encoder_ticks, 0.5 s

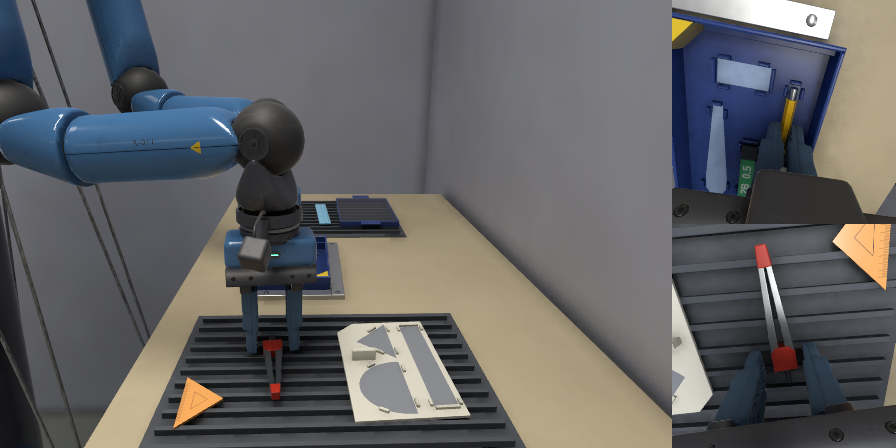R joints 16 1 94 0 -95 -112, 429 -316 25, 0 0 -100, -99 -10 0, 36. L joints -39 11 80 0 -91 -51, 409 -54 15, 0 0 -100, -100 0 0, 7. Torso joints 807. Base. Camera 472 -848 317, 5 96 -29, 100 -5 1
2231,2059,3121,2048,963,774,36,1599,2176,2956,2046,1013,1470,7,807,0,0,2048

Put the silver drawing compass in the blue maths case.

2230,2059,3125,2048,961,775,0,1599,2175,2959,2047,1011,1470,22,807,0,0,2048
